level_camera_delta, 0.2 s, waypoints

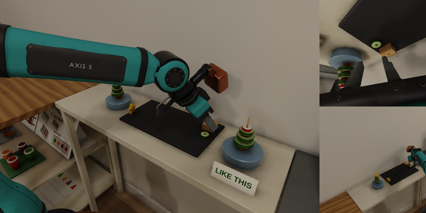R 135 351 520, 54 81 22, -38 1 92, 44. Camera 429, -1 49 87, 100 3 0

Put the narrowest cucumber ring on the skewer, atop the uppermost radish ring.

R488515512501498501500
